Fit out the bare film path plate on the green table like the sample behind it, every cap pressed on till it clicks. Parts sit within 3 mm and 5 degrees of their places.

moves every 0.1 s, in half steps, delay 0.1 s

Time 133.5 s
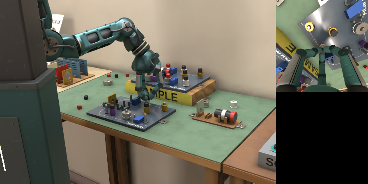C520 R506609533500600501401500515009t500490651i512507651m488507651e434552499

R500494500t500499500i501500500m499500500
Rt500499500
R502494499t500499499i501501499m499501499
R504482498500504500500t500498499i501501499m499501499
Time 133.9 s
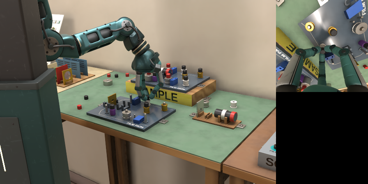C520 R506609533500600500401500515014t500488652i514508652m486508652e434552499

R511472494500508500500i502501499m498501499
R532466480500516500500t500496500
R559464466500524500500t500496501i501500501m499501501
R583466455500528500500t500496501i501500501m499501501
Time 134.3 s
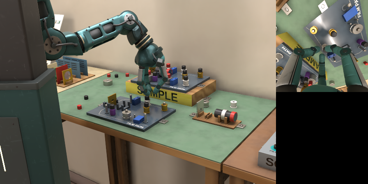C520 R509604531500600501402500520017t500486651i516509651m484509651e436552500

R595474449498530501500t500497501
R598482445498532501500
R598488445499532498500t500498501
R589494450499530498500i501500501
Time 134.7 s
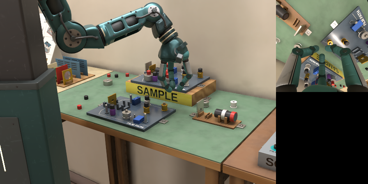C520 R530598519499600501410499544021t500481652i516509652m484509652e451548504

R576500456499526498500
R557510467499522498500
R539518476499518498500
R521518489500512500500
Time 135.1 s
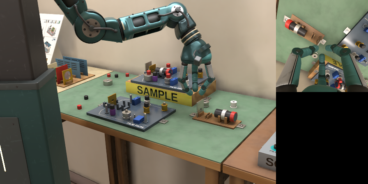C520 R545599511500600501419500559023t500480652i517510653m484509652e466542504

R509514495
R500510500
R498506501
hold
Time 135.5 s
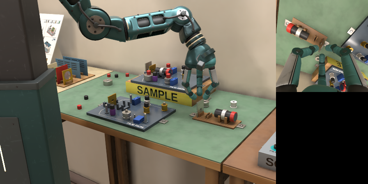C520 R547602510500600501422499562023t500480652i517510653m484509652e470540505

hold
R498508501t500503500i497498500m501499501
R498514501t500505500i495497500m503498501
R498520501t500505500
R498522501t500505500i495497500m505497500
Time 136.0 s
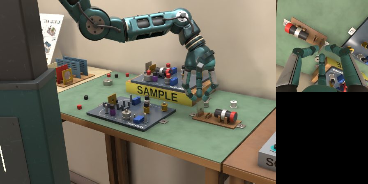C520 R547603510500600501422500562019t500483653i515509653m484509653e469540505

R498518501t500505500i495497500m505497500
R500512500t500505500i495497500m505497500
R500506500t500503500i494497500m505497500
R500504500t500500499i499500499m506497499
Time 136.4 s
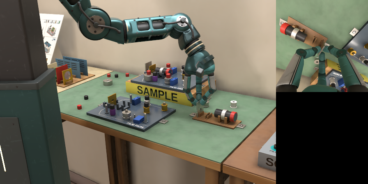C520 R547607510500600501422500562008t500488653i510506653m489506653e470540505

Rm506496499
Rt500506498i495497497m504497497
Rt500510496i490494494m508495494
Rt500513494i485492492m512493491
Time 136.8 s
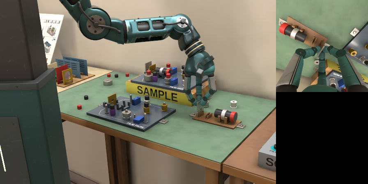C520 R547607510500600501422500562004t500487653i508505652m493504653e470540505

R500498500t500512494
R500486500i488493493
R498474501
R483466507499498498500
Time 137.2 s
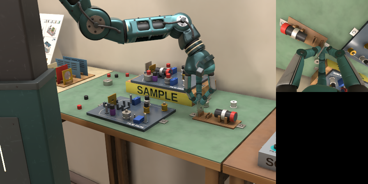C520 R547606510500600501422500562002t500488653i506504652m493504652e470540505

R463464516
R436464525497500499500
R416468534
R403474539499502498500
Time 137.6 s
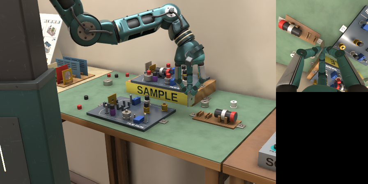C520 R538598514501600499421501562002t500488653i506504652m493504652e462544505

R399478541499502498500
R399482541
R399484541498500501500
R398488542497500499500
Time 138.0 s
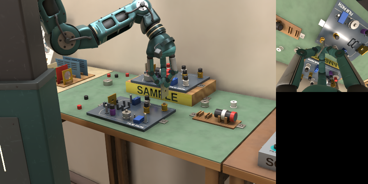C520 R517594522503600498422503562002t500488653i506504652m493504652e446550504

R399490544
R399494544500500500500
R399498544500500500500
R399502541
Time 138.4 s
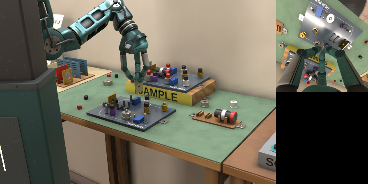C520 R495592531505600497422505562002t500488653i506504652m493504652e434552500

R403506539497500499500
R414514535
R429520532
R447528524500502500500
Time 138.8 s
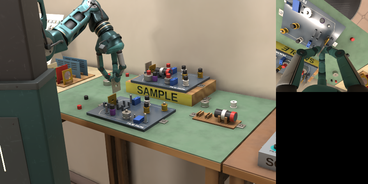C520 R476593538506600496422507562002t500488653i506504652m493504652e428552496

R466532516
R483528507
R495520503
hold
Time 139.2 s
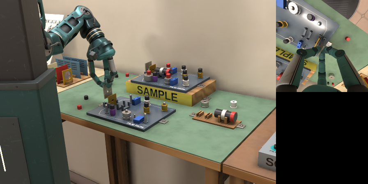C520 R470599541506600496423508563002t500488653i506504652m493504652e427552495

R500504500
hold
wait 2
R500502500498498501500
R501506502497498504500
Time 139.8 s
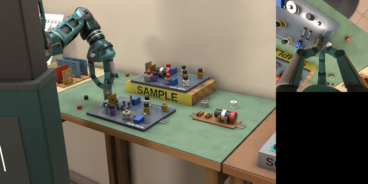C520 R470600541506600496423507563002t500488653i506504652m493504652e427552495

R501510502497498504500
R501510502
R500510500
R500510500
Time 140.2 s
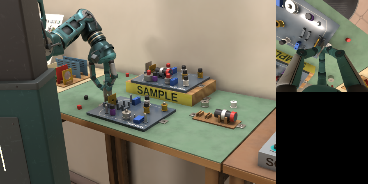C520 R470602541504600494422507562002t500488653i506504652m493504652e427552495

R500512500
R500512500
R500512500
R500512500
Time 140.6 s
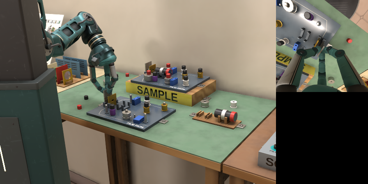C520 R470604541504600494422507562002t500488653i506504652m493504652e427552495

R500512500
hold
hold
Ri488493493
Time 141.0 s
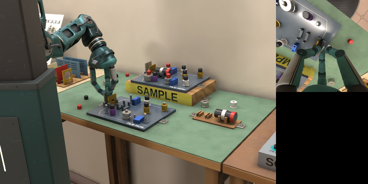C520 R470606541504600494422507562001t500488653i506504652m494504652e427552495

R500500500t500507496i493496495m506497495
R500498500t500496498i505503499m494503499
R500496500t500488500i515508501m486508501
R501482502t500486500i516510501m484509501
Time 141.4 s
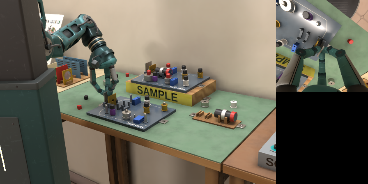C520 R470606541504600494422507562005t500486652i508504651m492505650e427552495

R500466504500496500500i514508502
R500448525498486501500t500495500i506504501
R501436547499476503500t500499500i502501500m498501501
R504434571499468503500
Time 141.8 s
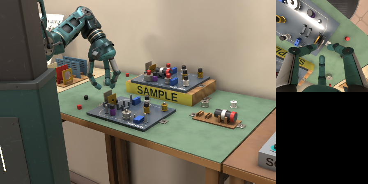C520 R470598545504600494418507556036t500473652i523513653m478513652e428552497

R504444582499464503500t500501500
R502464576501466502500
R502486558501472502500
R502508533501482502500
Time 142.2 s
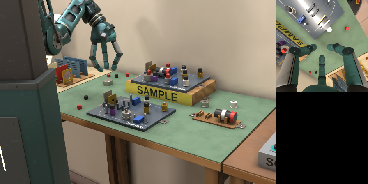C520 R471588560504600495407505535035t500474652i522513652m477513653e431551508

R500518513501490502500
R499514503
hold
hold
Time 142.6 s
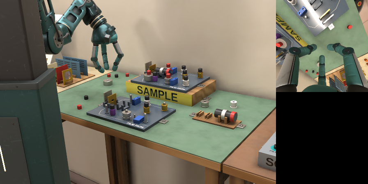C520 R471591563503600495404504529035t500474652i522513652m478513653e432551510

hold
hold
hold
R500504500
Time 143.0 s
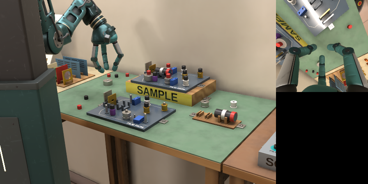C520 R471591563503600496404504529035t500474652i522513652m478513653e432551510

R500514500e500514500
R500530500e500532500
R500544500e499544498
R500554500e499546498
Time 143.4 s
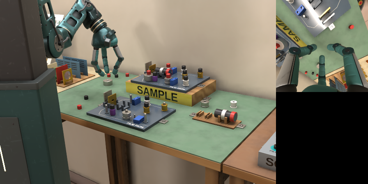C520 R471595563503600496404504529035t500474652i522513652m478513653e432554510

R500554500e499544498
R500546500e499542498
R500538500e500542500
R500540500e500542500
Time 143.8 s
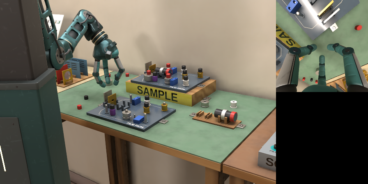C520 R471606563503600496404504529035t500474652i522513652m478513653e432563510

R500540500e500542500
R500534500e501542502
R500518500e501530502
hold
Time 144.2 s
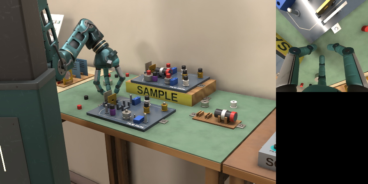C520 R471613563503600496404504529035t500474652i522513652m478513653e432572510

hold
hold
hold
R499490503500496500500
R501480511500490500500
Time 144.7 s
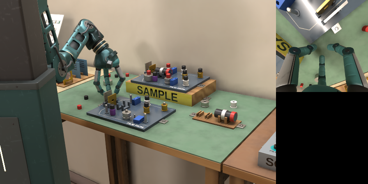C520 R471613563503600496404504529035t500474652i522513652m478513653e432573510

R501476536501482502500
R502478563501474502500
R505480588501466502500
R504486605502464504500
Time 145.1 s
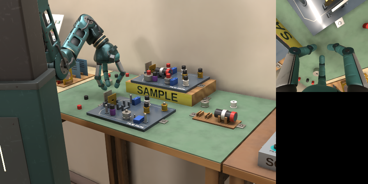C520 R471609570503600496402503517035t500474652i522513652m478513653e433572515

R504490612502464504500
R504494612501464502500
R505498611501464502500
R505500611504464503500
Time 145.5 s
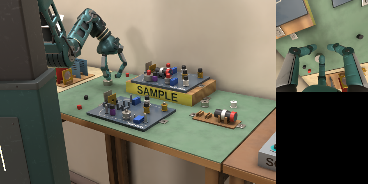C520 R472607593502600497400501491035t500474652i522513652m478513653e436566531

R504504612504464503500
R504508607504464503500
R503512594503468501500
R504516575504472500500
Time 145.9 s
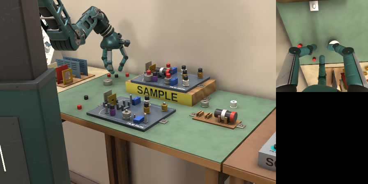C520 R472607616500600498406499465035t500474652i522513652m478513653e440555547

R502518554504476500500
R502518533503482501500
R502518517503490501500
R501516506503496501500
